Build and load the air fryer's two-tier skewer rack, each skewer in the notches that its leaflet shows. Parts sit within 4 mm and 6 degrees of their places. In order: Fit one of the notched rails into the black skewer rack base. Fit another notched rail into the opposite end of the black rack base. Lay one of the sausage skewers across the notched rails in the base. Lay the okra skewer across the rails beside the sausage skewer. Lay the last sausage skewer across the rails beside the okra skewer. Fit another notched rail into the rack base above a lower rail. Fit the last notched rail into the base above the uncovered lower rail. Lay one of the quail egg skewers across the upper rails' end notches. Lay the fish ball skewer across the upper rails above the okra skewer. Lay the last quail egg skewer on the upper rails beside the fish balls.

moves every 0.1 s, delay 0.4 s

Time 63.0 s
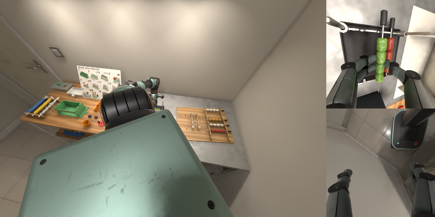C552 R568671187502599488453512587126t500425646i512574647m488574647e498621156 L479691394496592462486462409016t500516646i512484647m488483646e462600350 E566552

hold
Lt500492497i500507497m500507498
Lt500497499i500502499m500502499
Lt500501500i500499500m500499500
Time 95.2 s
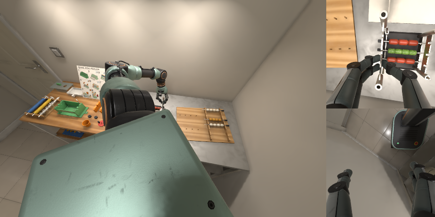C552 R568671187502599488453512587126t500425646i512574647m488574647e498621156 L497668397507597478402511515000t500509645i512493646m488494646e446574357 E566552

hold
L499504500499500500500
L500509500497500500500
L501510499
L501509499499501500500
L500509498
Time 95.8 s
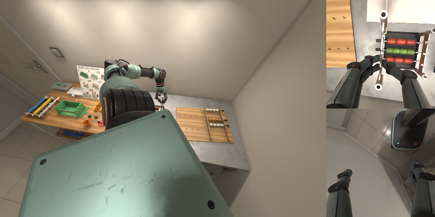C552 R568671187502599488453512587126t500425646i512574647m488574647e498621156 L496668397507597478402510515000t500509645i512493646m488494646e446575357 E566552

L500510498
L500516499
L500523499
L500522499
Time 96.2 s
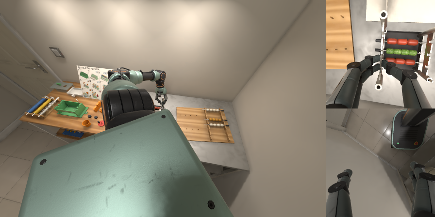C552 R568671187502599488453512587126t500425646i512574647m488574647e498621156 L497673397507596474402511515000t500509645i512493646m488494646e449585354 E566552

L500515499
L500506499
L500501498
hold
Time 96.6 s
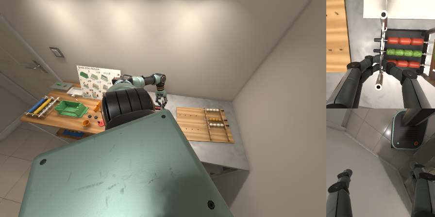C552 R568671187502599488453512587126t500425646i512574647m488574647e498621156 L497683397507596474402511515000t500509645i512493646m488494646e453594351 E566552

L499499499
Lt500493497i500506497m500506497
Lt500498499i500502499m500502499
Lt500501500i500499500m500499500
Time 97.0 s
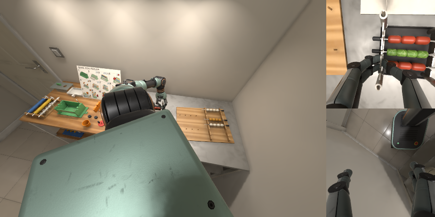C552 R568671187502599488453512587126t500425646i512574647m488574647e498621156 L497685397507596475402511515000t500509645i512493646m488494646e454595350 E566552

Lt500502500i500498500m500498500
Lt500503500i500497500m500497500
Lt500504500i500496500m500496500
hold
Lt500502500i500496500m500496500
Lm500497500
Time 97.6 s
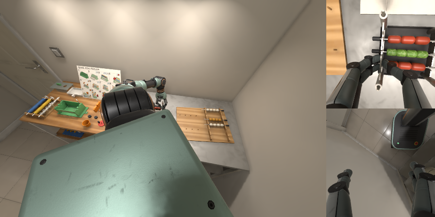C552 R568671187502599488453512587126t500425646i512574647m488574647e498621156 L497685397507596475402511515002t500511645i512492647m488492647e454595350 E566552

hold
hold
Lt500501501m500499500
L500497499t500502501i500498500m500498500
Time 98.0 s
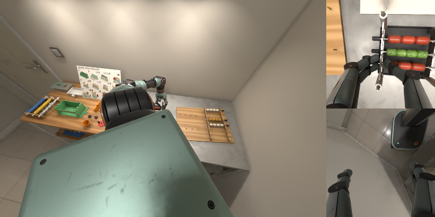C552 R568671187502599488453512587126t500425646i512574647m488574647e498621156 L497685397507596475402511515009t500514645i512488647m488488646e454595350 E566552

L500489499501500500500
L500479499502499500500
L505467498503497500500t500501500
L512459497503494499500t500504500i500496500m500496500
L523466494503489499500t500507500i500494500m500494500
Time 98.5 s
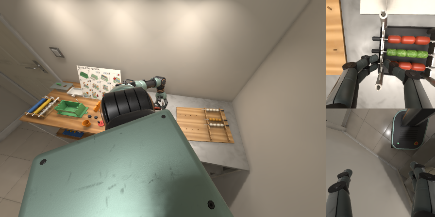C552 R568671187502599488453512587126t500425646i512574647m488574647e498621156 L497684397507596475402511515013t500515646i512486647m488486647e453594351 E566552

L534477493504484498500i500494500m500494500
L539487494504482497500
L541491494505482498500
L540493494505482498500
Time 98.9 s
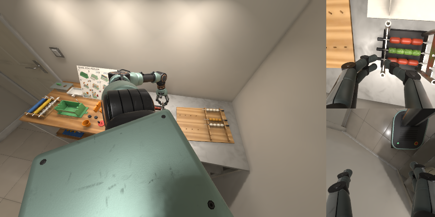C552 R568671187502599488453512587126t500425646i512574647m488574647e498621156 L501670397509598480401511509017t500518646i512483647m488483647e447577356 E566552

L540493493505481497500
L539493493505482497500
L539493493505482498500
L540492494505482498500
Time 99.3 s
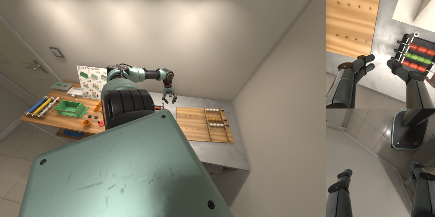C552 R568671187502599488453512587126t500425646i512574647m488574647e497621156 L518665395515598490402513484027t500523646i512479647m488479647e449583355 E566552

L540493494505482498500
L540493493505482498500
L540493493505482498500
L539493494505482498500
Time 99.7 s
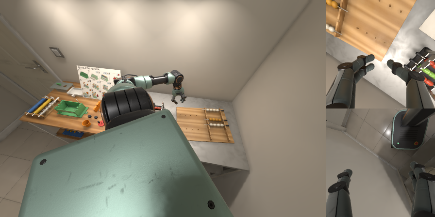C552 R568671187502599488453512587126t500425646i512574647m488574647e498621156 L535662393520598502411519459028t500523646i512478647m488478647e458596351 E566552

L538493494505482498500
L539492493505482498500
L540492493506482498500
L539493493506483498500
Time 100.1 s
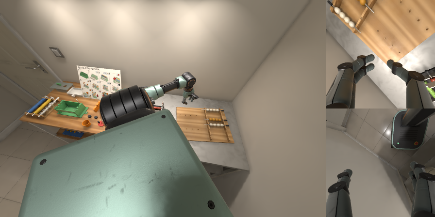C552 R568671187502599488453512587126t500425646i512574647m488574647e497621156 L553660391520597514426525437028t500523646i512478647m488478647e474609343 E566552

L540493493505482498500
L539493494505482498500
L540493494505482498500
L539493494505483498500
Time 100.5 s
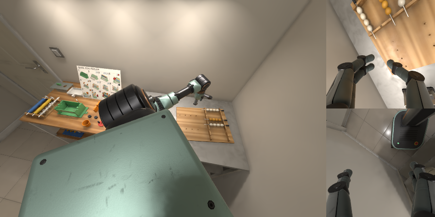C552 R568671187502599488453512587126t500425646i512574647m488574647e497621156 L570657389518595526446532422028t500523646i512478647m488478647e495616334 E566552

L536493494505484498500
L528494495505487498500
L519495496503491498500
L509497498502496499500
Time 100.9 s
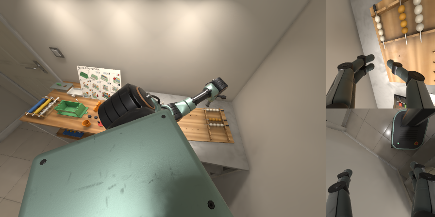C552 R568671187502599488453512587126t500425646i512574647m488574647e497621156 L588654387511592537470538413028t500523646i512478647m488478647e516612325 E566552

hold
L498499500500500500500
hold
B501499501
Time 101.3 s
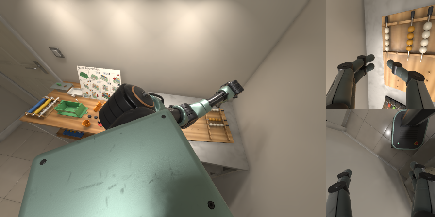C552 R567671187502599488453511587126t500425646i512574647m488574647e496621156 L599652386507590543486543411028t500523646i512478647m488478647e526607322 E566552

B507494505
B519485513
B531476521
B537471525
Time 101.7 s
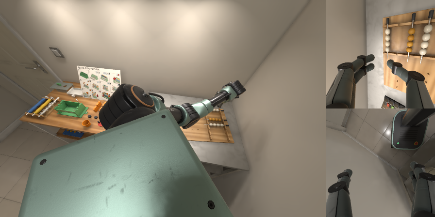C552 R568671187502599488453512587126t500425646i512574647m488574647e497621156 L599652386506590543487544411028t500523646i512478647m488478647e527607322 E566552

B536472524
B530477520
B517487512
hold
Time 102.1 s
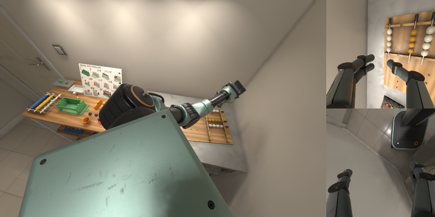C552 R569671187503599488453512587126t500425646i512574647m488574647e503621155 L601652386507590543487544411028t500523646i512478647m488478647e531607321 E566552

hold
hold
hold
hold
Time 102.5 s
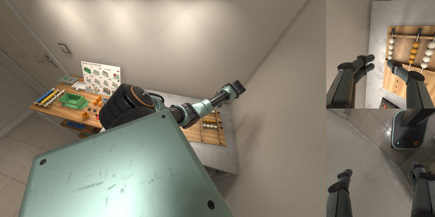C552 R565672187501599488453511587126t500425646i512574647m488574647e491621157 L597653386505590544486544411028t500523646i512478647m488478647e521608323 E566552

hold
hold
hold
hold
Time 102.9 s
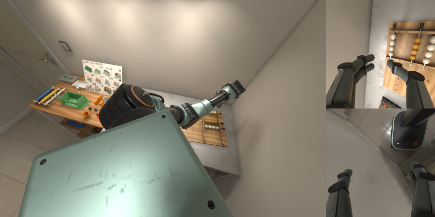C552 R569671187503599488453512587126t500425646i512574647m488574647e499621156 L600652386507590543487544411028t500523646i512478647m488478647e529607322 E566552

hold
R500502500 L500501499
R502509500e502510501 L502508499e502507500
R501516499e502518500 L501516499e501517500
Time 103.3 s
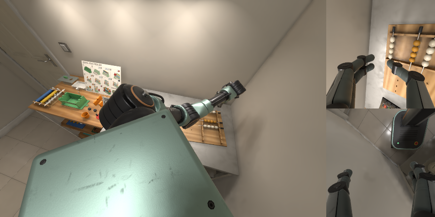C552 R567671187502599488453512587126t500425646i512574647m488574647e497621156 L599652386506590543486544411028t500523646i512478647m488478647e526607322 E566552

R499522499e500521500 L499522499e500521500
R498523500e499520501 L498523500e500520500
R498523500e500521501 L498522500e500520500
R499520499e501521500 L499518500e501519500
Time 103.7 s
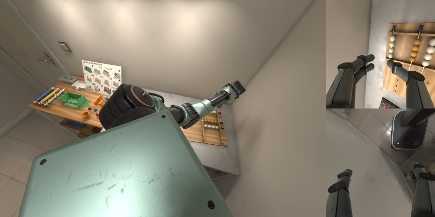C552 R568672187502599488453511587126t500425646i512574647m488574647e497623156 L600653386506590543486544411028t500523646i512478647m488478647e527608322 E566552

R499517499e502521500 L499516499e501519500
R500512499e502520500 L499512499e501518500
R500504500
hold
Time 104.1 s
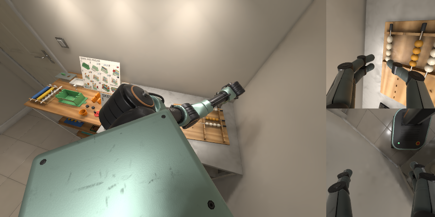C552 R568673187502599488453512587126t500425646i512574647m488574647e497622156 L599654386506590543486544411028t500523646i512478647m488478647e527608322 E566552

hold
hold
hold
L500506499
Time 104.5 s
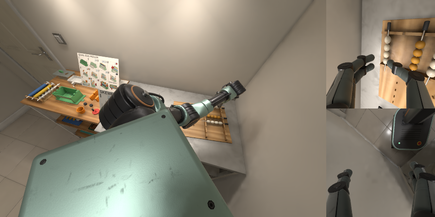C552 R568671187502599488453512587126t500425646i512574647m488574647e497621156 L599652386506590543486544411028t500523646i512478647m488478647e526607322 E566552

L500513499
L499520499
L499523499
L499520499
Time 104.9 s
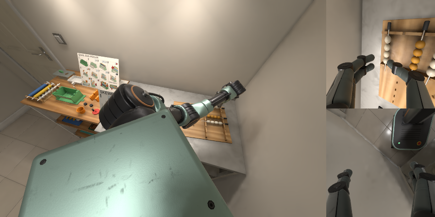C552 R568671187502599488453512587126t500425646i512574647m488574647e497621156 L599653386506590543486544411028t500523646i512478647m488478647e526607322 E566552

R499499499 L499512499
L499505499
hold
hold
